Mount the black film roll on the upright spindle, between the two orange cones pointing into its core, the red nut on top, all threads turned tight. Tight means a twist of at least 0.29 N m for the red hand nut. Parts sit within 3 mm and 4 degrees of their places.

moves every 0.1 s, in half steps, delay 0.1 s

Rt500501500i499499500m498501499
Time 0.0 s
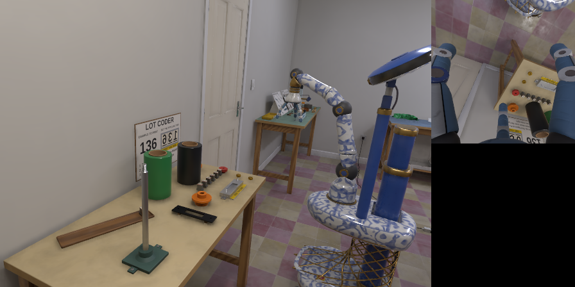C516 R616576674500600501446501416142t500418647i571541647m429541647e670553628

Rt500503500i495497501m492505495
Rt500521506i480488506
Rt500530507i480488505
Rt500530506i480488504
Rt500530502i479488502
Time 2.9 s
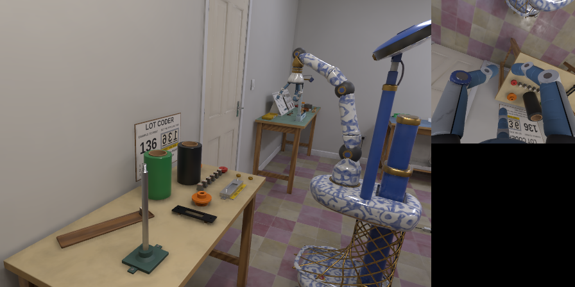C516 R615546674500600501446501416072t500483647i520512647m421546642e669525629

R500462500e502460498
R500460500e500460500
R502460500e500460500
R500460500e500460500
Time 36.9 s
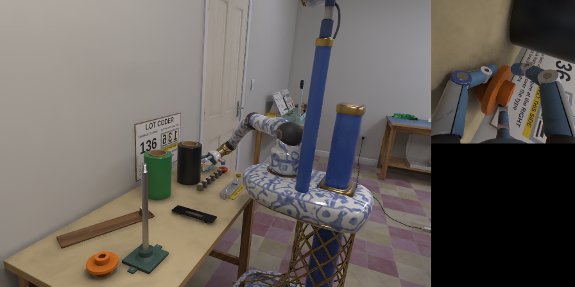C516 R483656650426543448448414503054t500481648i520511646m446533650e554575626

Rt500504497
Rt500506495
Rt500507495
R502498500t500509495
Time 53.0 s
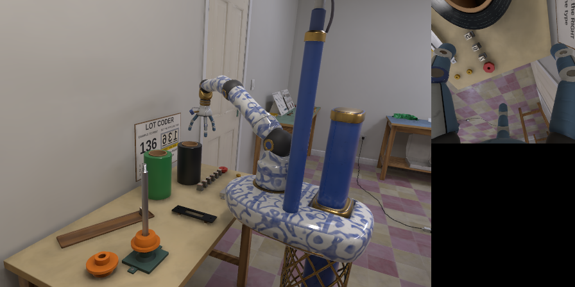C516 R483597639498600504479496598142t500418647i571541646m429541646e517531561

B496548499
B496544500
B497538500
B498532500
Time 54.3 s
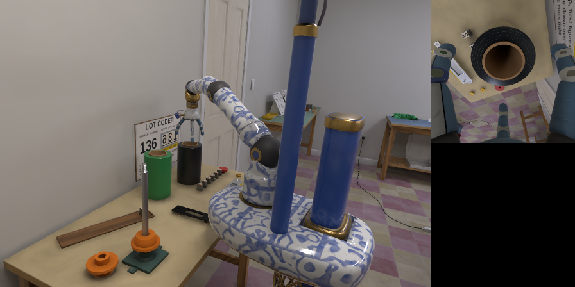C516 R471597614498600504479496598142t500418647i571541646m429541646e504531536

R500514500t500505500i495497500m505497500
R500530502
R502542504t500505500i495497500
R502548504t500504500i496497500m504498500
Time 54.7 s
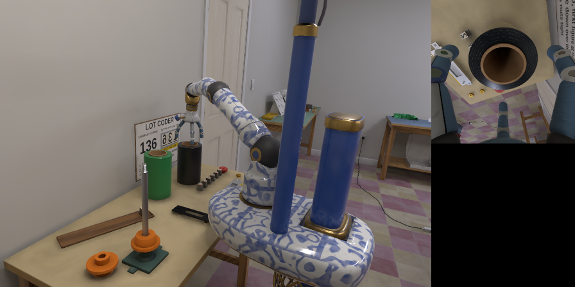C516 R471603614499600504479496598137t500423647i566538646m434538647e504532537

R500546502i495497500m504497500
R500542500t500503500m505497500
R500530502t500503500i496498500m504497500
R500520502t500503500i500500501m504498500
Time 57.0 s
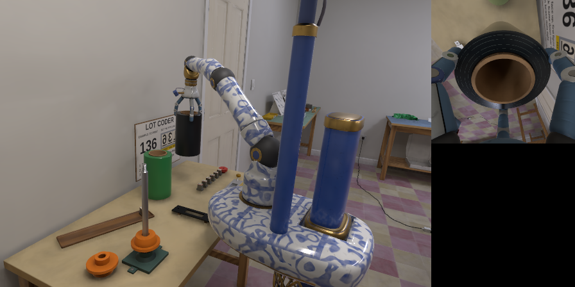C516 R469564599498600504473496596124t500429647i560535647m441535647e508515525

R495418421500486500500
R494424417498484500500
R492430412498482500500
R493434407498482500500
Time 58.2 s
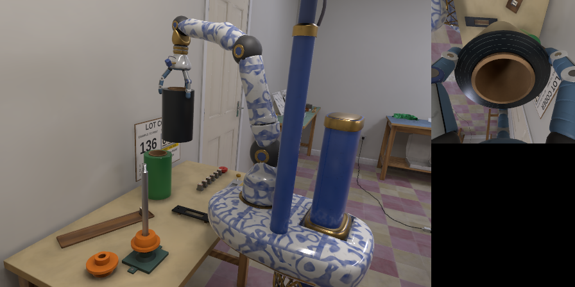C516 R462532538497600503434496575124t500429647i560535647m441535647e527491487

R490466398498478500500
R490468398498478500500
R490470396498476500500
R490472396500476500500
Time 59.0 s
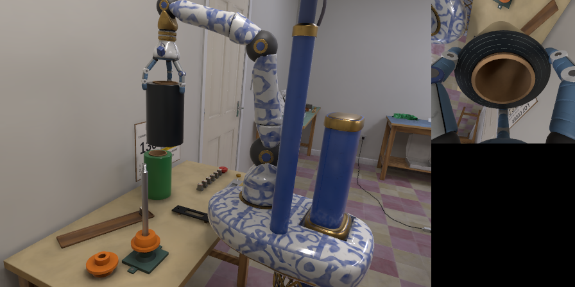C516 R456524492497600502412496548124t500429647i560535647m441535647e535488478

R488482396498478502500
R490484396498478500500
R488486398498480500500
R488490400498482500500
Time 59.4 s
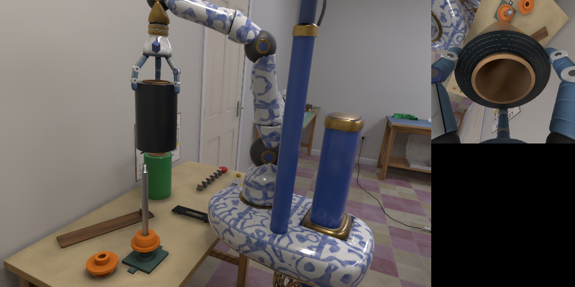C516 R453522468496600501406496533124t500429647i560535647m441535647e532489475

R490494412498484502500
R493496427500486502500
R496496449500490502500
R498498469498492500500
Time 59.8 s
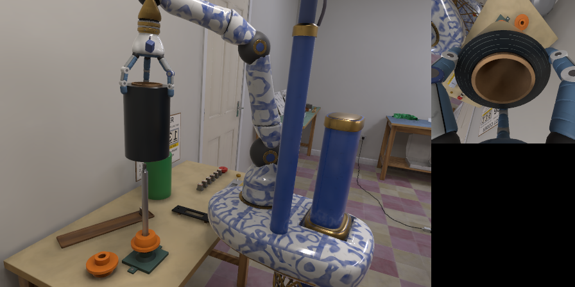C516 R451523451495600501403495523124t500429647i561535647m441535647e527490472

R499496488i451472493
hold
R502490500
hold
R502490502
R501500506
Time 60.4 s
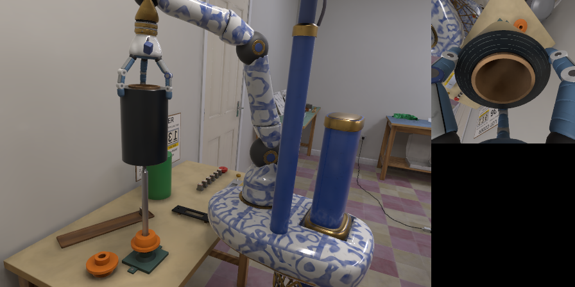C516 R450524449496600500402496521124t500429647i560535647m441535647e527490472

R499514510
R499538506
R502558502
R502578500
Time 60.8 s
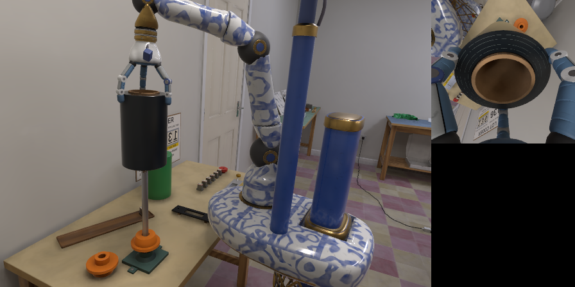C516 R450532451496600500402496521124t500429647i560535647m441535647e530489473

R502592500
R502598502
R504598502
R502598500
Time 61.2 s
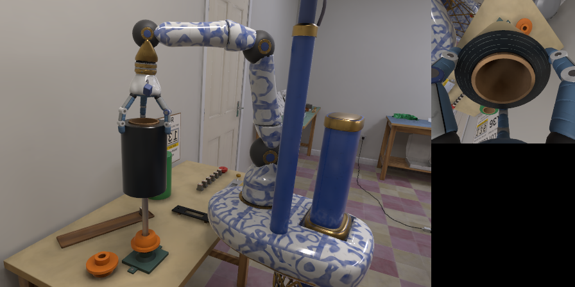C516 R450555451496600500402496521124t500429647i560535647m441535647e531489473

R502596500
R502590500502500500500
R502580500
R502568500
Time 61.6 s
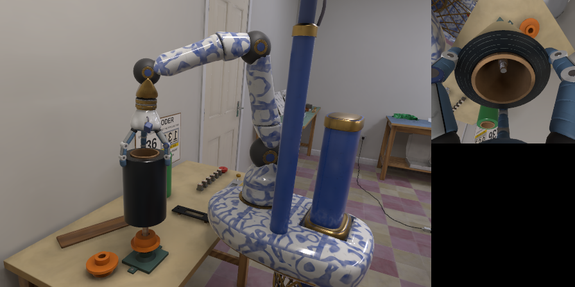C516 R450579451496600501402496521124t500429647i560535647m441535647e526490472

R502554500
R502538500
R502526500e489504491
R502514502
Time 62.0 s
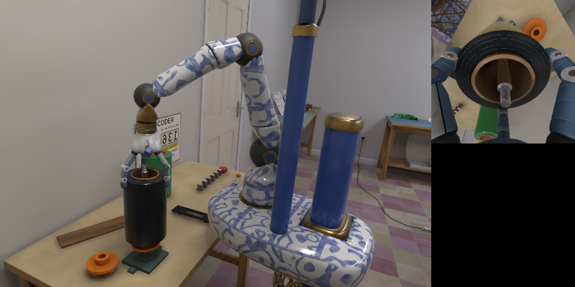C516 R450593451496600501402496521124t500429647i560535647m441535647e521491471

R502506500
R502500500
R502498500
hold
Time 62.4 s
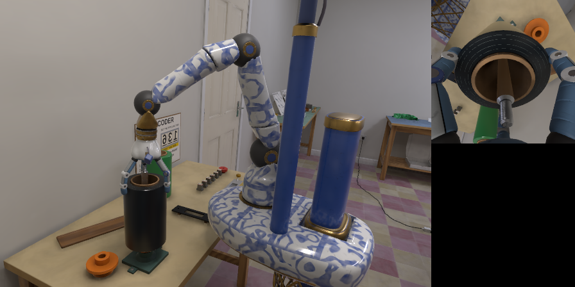C516 R450595451496600500402496521124t500429647i560535647m441535647e520492471

hold
R502506500t500519502i475485501m525485501
R502504500t500499500i500499500m500499500
R502502500500502500500i501500500m499500500
Rt500498500i501500500m499500500
R502500500t500498500i501500501m499500501
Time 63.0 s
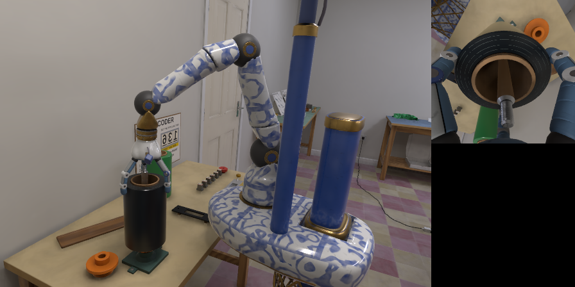C516 R450596451496600500403496522128t500427647i562536646m439537646e520492471

Rt500497500i502501501m499500501
Rt500493500i507504501m493503501
R500498500t500492500i508504500m490504500
Rt500494500
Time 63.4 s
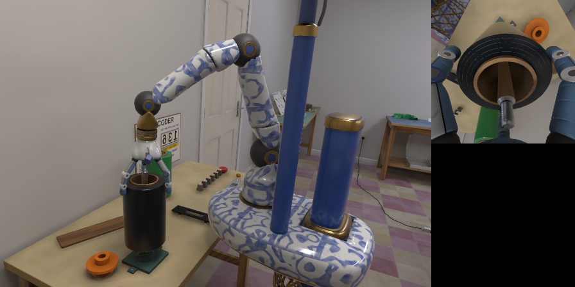C516 R450596451496600500403496522140t500422647i567539647m434539647e521492471

Rt500498500i502501500m497501500
R500496500t500504500i497498500m503498500
R500478500t500510500i492495500m509495500
R500456500t500512500i490494500m511494500
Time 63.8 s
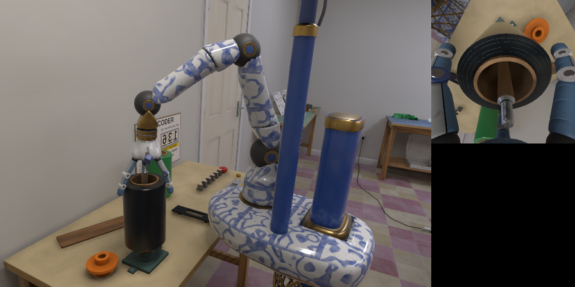C516 R450595451496600500403496522142t500420647i570540647m430540647e522491471

R495428493t500510499i491495499m509495499
R482412484t500508499i491495499m509495499
R451434458t500505500i491495500m509495500
R421472434500502500500t500505500i490494500m510494500
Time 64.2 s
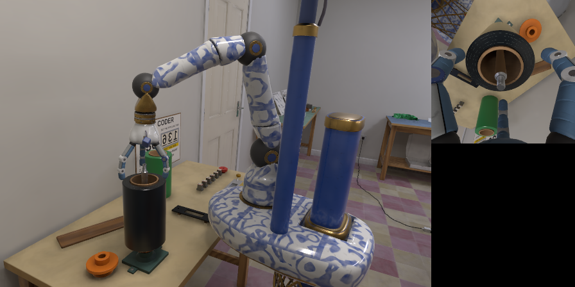C516 R447579448495600500403495522117t500433646i557533647m442533646e522491470

R408520427500518496500t500505500i489494500m511494500
R414556431501536494500t500507500i490494500m510494500
R428588447501544494500t500508500i490494500m510494500
R444610463501544494500t500508500i491495500m509495500
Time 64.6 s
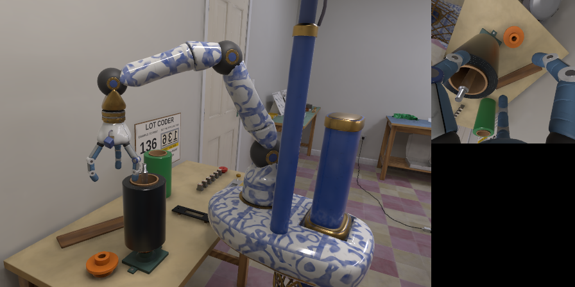C516 R428585433500600502408499539095t500440647i546526647m454527647e499504462

R464622482500530498500t500508500i496498500m504498500
R480628498500514500500t500508500i496498500m504498500
R491630507t500509500
R496628514t500499500
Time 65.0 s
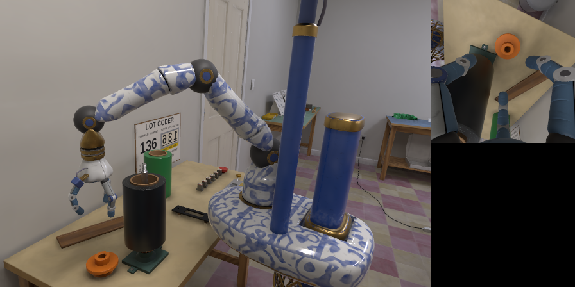C516 R422612430503600502417501556079t500450647i540523647m460523647e487516457

R502614516t500507499i487493498m513492498
R504594515t500502500i499500500m501499500
R501568510t500508499i493496499m507496499
R499544506t500501501i506503501m494503501
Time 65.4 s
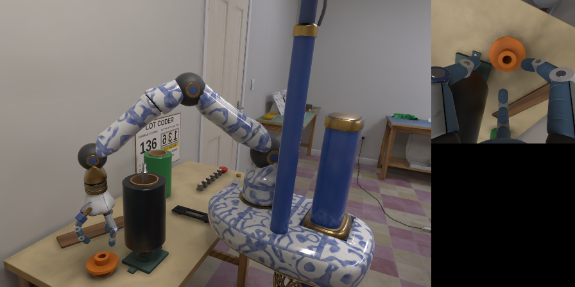C516 R422635433503600502417501555065t500455646i533519646m467519646e480524456

R500520502t500501500
hold
hold
hold
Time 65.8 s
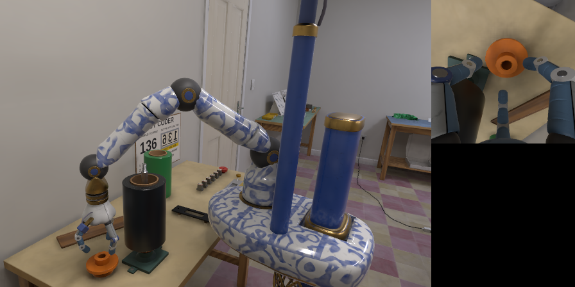C516 R421639434502600502417501555071t500456646i538522647m462521647e479525456

R496514503t500503500i497498500m503499500
R491530505t500505500i495497500m505498500
R491540505500502502500
R496542503t500505500i495497500m505497500
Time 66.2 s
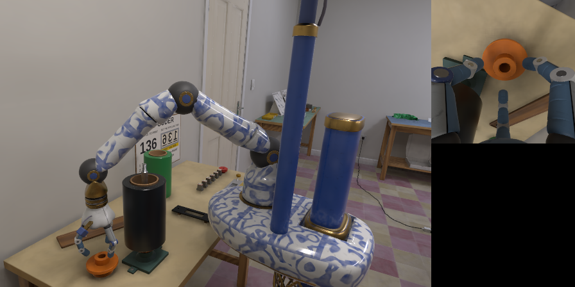C516 R420645434502600502417501556063t500460646i534520647m466520647e477529455

R500534502t500505500i495497500m505497500
R500522502t500505500i495497500m505497500
R500512502t500505500i495497500m505497500
Rt500505500i495497500m505497500
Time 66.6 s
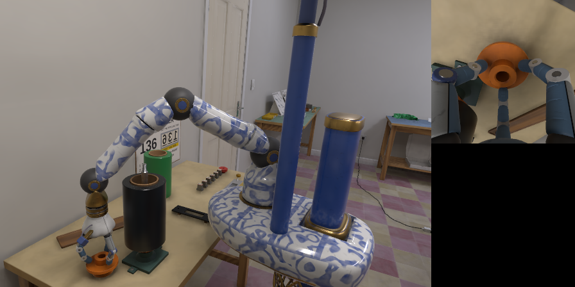C516 R420651435502600502417500556051t500466646i529517647m471517647e475532455

Rt500505500i495497500m505497500
Rt500505500i495497500m505497500
Rt500505500i495497500m505497500
Rt500499500i495497500m505497500
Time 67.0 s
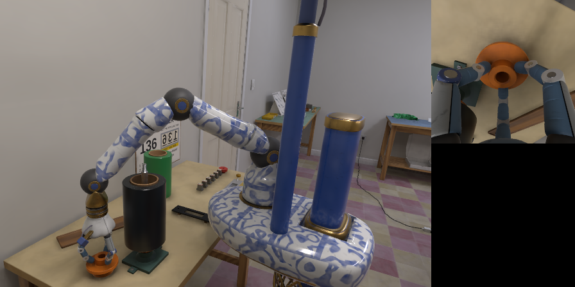C516 R420651435501600502417500556040t500471647i523513647m476514647e475532455

Rt500506498i491495497m509495497
R500498500t500519492i477487487m523486487
R500494498t500530485i465480475m535480475
R500476500t500532483i463479472m537479472
R500454500
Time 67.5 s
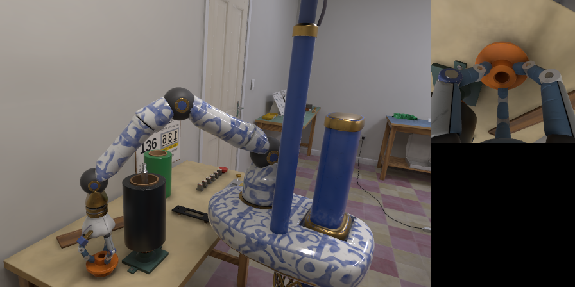C516 R420649435501600502417500556036t500473646i522512646m478513646e476531455

R500426498m536479474
R497400494498502500500t500530484i464479473
R493384489498504498500
R491378487500506498500
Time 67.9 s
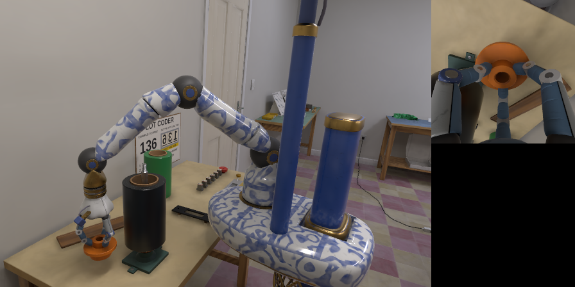C516 R419628433502600501418501557036t500473646i521512646m478513646e482521457

R492376485502508500500
R494376483500508500500
R500374486500510498500
R507376495500510498500
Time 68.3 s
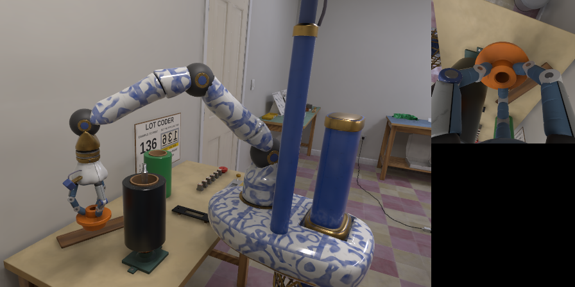C516 R418601430502600501422501563036t500473646i522512646m478513646e489513457

R523380507500510500500
R540386521500510500500
R554394533500510498500
R565406544500510498500
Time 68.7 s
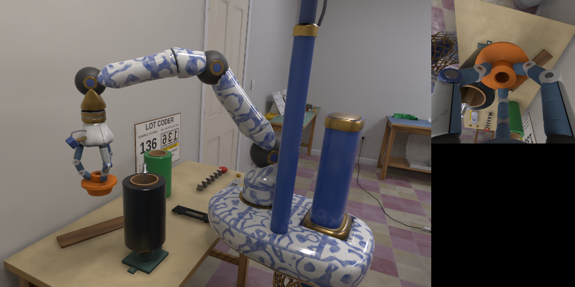C516 R426575434502600501427501569036t500473646i521512646m478513646e501502461

R576420553502510498500
R584438556502508498500
R580464552500506498500
R569486545500504498500
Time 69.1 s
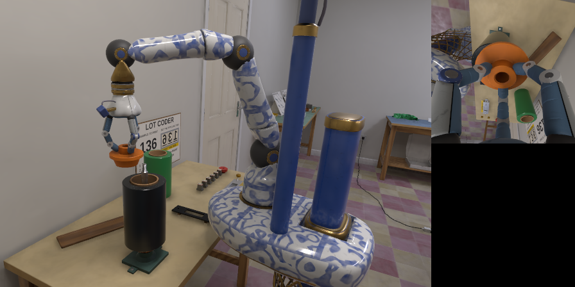C516 R443562445501600501432501573036t500473646i521512646m478513646e520492469

R549500530
R530508518500502498500
R513506510
R504502502
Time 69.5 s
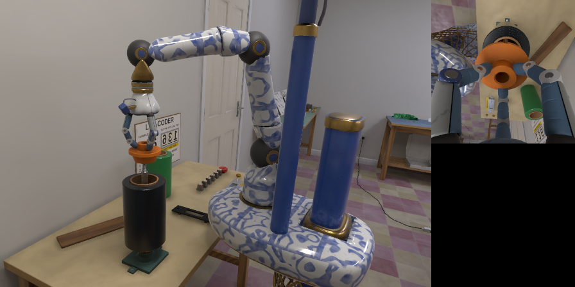C516 R450562450502600500433501574036t500473646i521512646m478513646e528490471

hold
R500500500
R500498502502500500500
R496500503
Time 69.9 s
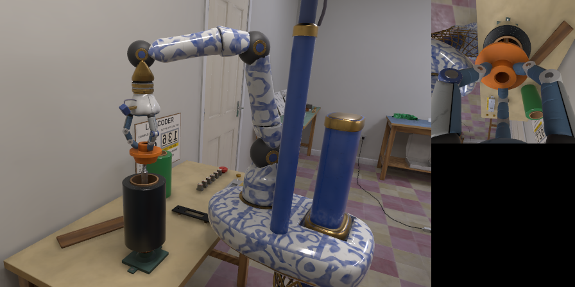C516 R450562450502600501433501574036t500473646i521512646m478513646e527490471

R494502503502500500500
R493506505
R498510504
R500516502
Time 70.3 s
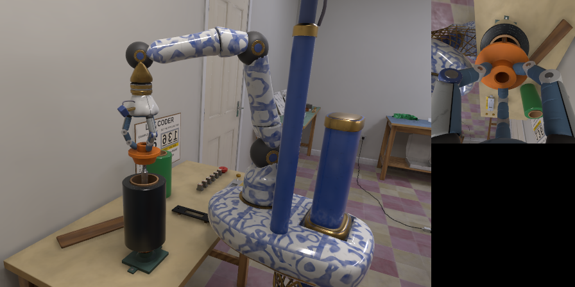C516 R449564451502600502433500574036t500473646i521512646m478513646e526490471

R500520500
R500524500
R500526500500500502500
R500528502i465478473m536479473
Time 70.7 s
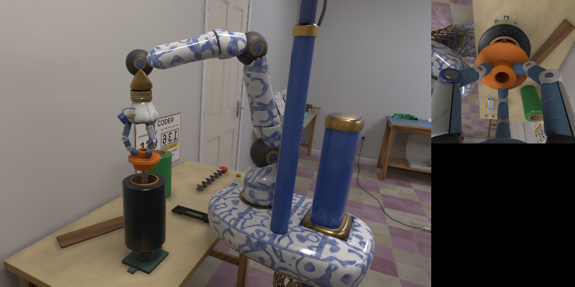C516 R449570451502600502433500574036t500473646i521512646m478513646e525490471

R500530500
R500534500
R502536500
R500534500
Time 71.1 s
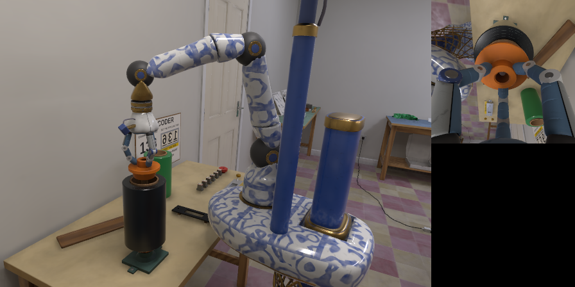C516 R449577451502600502433500574036t500473646i522512646m478513646e524491470

R500532500
R500526500
R502518500
R502512500
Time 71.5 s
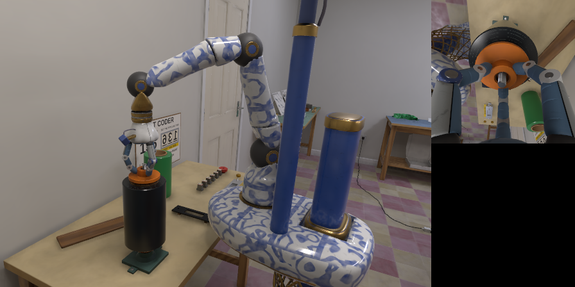C516 R449584451502600502433500574036t500473645i522512646m478513646e522491470

R500508500
hold
hold
R500502498t500521491i473483484m527483484
Rt500506498i491495497m509495497
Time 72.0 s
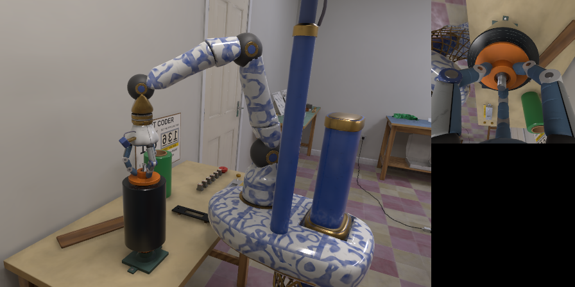C516 R449584451501600502433500574036t500473646i522512646m478513646e522491470

R500500498t500499500i501500500m500500501
R500496500t500499500i501500500m499501500
R502482500t500498500i501500500m499501500
R502462502500498500500t500498500i501500500m499500499
R509442527500484500500t500494500i507504499m494503499
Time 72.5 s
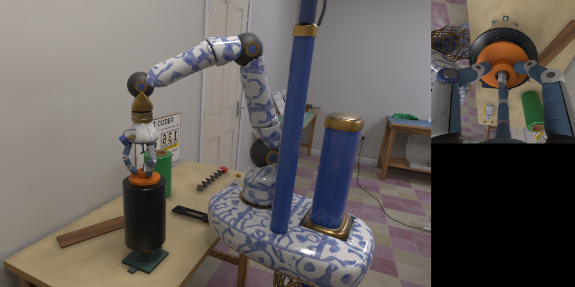C516 R449580451501600502432500573041t500470646i524513647m476515647e523491470

R515434556500466500500t500488501i512507500m489506500
R524448587498454500500t500483501i516509500m485508500
R531470612498446498500t500484500i515509500m485508500
R534490623500440498500t500490500i510506500
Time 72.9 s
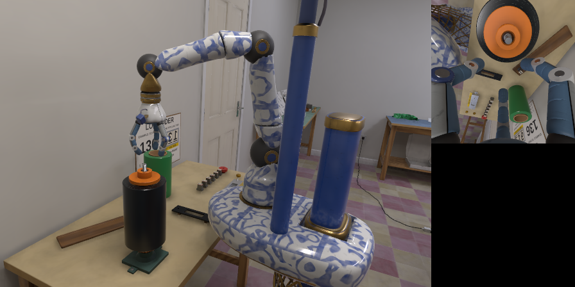C516 R454569469501600501412500547073t500454647i538521647m463522647e533488475

R534502623500438500500t500496500
R534510623500436500500
R536516623500436498500
R536522623500436498500
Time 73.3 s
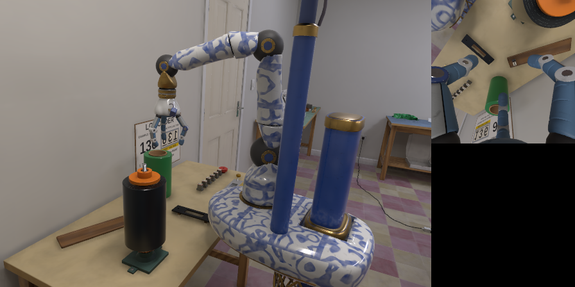C516 R462571496501600501400501501084t500450647i543525647m457525646e539488478

R534524623500436500500
R534528621502436500500
R536532621502438500500
R536536621502442502500
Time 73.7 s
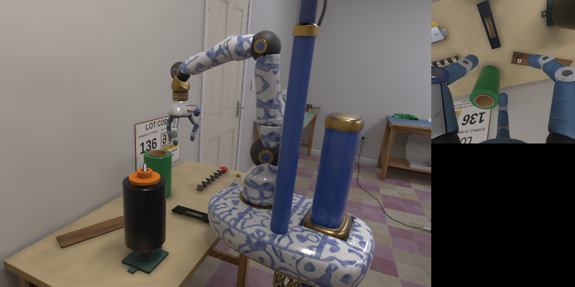C516 R470577523500600500411500454084t500450647i543525647m457525646e536488482

R534540619502444502500
R536544617502446500500
R536546617502450500500
R536550617502456500500
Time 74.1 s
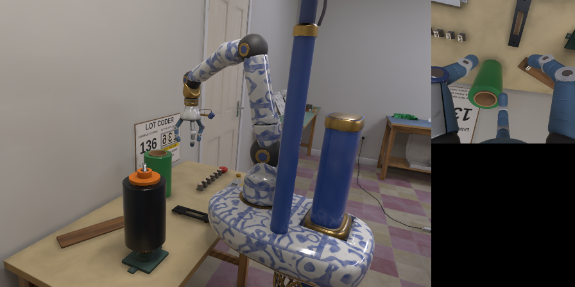C516 R478586549500600499437499422084t500450647i543525647m457525646e526491491

R537554615504462500500
R535556613504470500500
R537560611502478500500e459542576
R537564609502488500500e464548580
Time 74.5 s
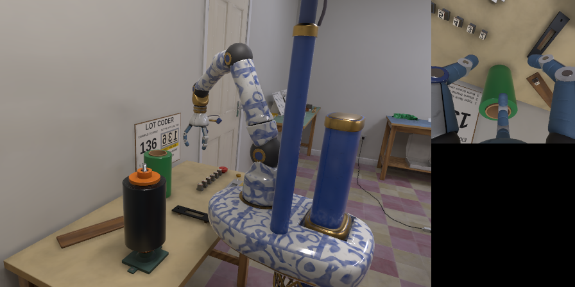C516 R487598573500600499458499409084t500450647i543525647m457525646e516499507

R538566607e476554584
R538570605e484562587
R536574603e490570585
R534578599e496576584
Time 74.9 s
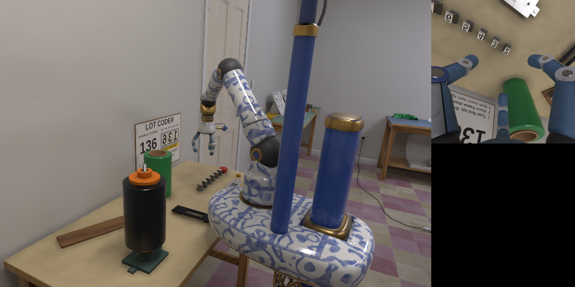C516 R495613596500600499460500408084t500450647i543525647m457525646e512513526

R535582597e504582583
R535586595e511590580
R533586591504502502500e515598574
R525578576
